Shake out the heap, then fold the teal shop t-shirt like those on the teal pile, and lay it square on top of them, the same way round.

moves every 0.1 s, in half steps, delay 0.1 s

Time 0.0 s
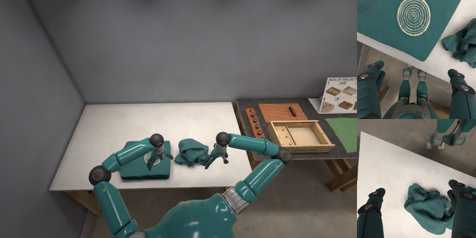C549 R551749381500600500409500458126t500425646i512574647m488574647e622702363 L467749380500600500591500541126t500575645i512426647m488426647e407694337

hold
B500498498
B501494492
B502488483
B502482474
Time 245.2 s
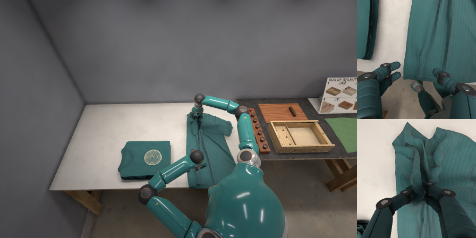C549 R533778489499600505600500505000t500494643i512507644m488507645e597717450 L520765378503598520599495511066t500543646i512459647m488460646e458719323

R476488500503498500500
R470488500503498500500
R465490500504498502500
R460492501506496500500
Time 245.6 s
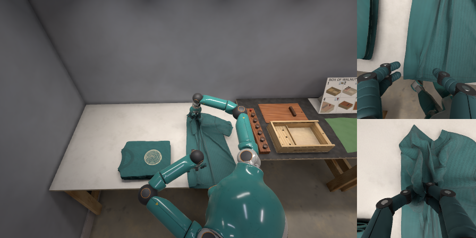C549 R527776490499600507600501506000t500494643i512507644m488507645e592717450 L520765378503598520599495511066t500543646i512459647m488460646e458719323

R459494502506496500500
R457496501504496502500
R459502499504498502500
R460506501506498503500
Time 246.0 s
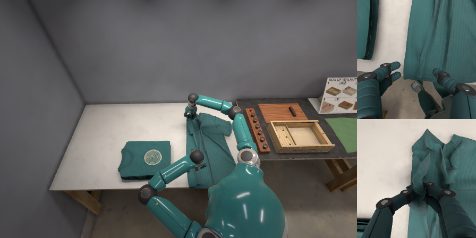C549 R518775490498599510600501509000t500494643i512507644m488507645e584719450 L520765378503598520599495511066t500543646i512459647m488460646e458719323

R460510501506496503500
R462514502
R469516501503498503500
R474516502503498503500
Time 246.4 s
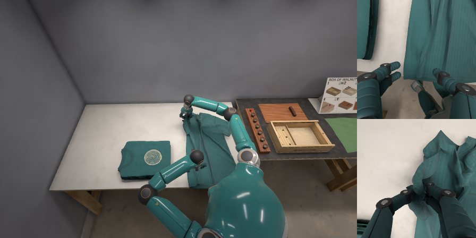C549 R510777490496599513599503511000t500494643i512507644m488507645e578721449 L520765378503598520599495511066t500543646i512459647m488460646e458719323

R482514500503498503500
R486510499
hold
hold
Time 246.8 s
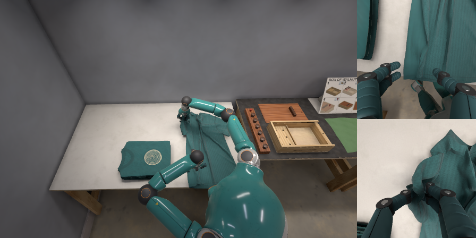C549 R506780490494599514599504512000t500494643i512507644m488507645e576722449 L520765378503598520599495511066t500543646i512459647m488460646e458719323

hold
hold
R499500501
hold
hold
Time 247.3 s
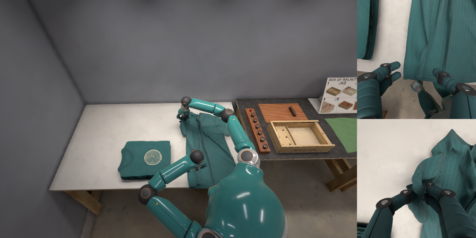C549 R506780490494599514599504512000t500494643i512507644m488507645e576722449 L520765378503598520599495511066t500543646i512459647m488460646e458719323

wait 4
R493500501501498499500
R484500501504496499500
R473500500506494500500
R467500500507492502500
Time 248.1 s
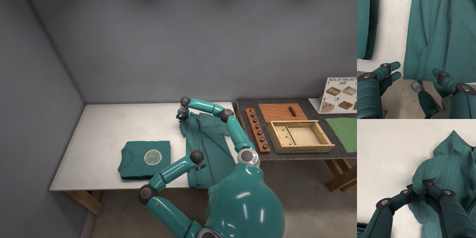C549 R504780491494599516599503514000t500494643i512507644m488507645e573722448 L520765378503598520599495511066t500543646i512459647m488460646e458719323

R463500501507492502500
R460504501507492502500
R460512501508492500500
R466520501507492499500
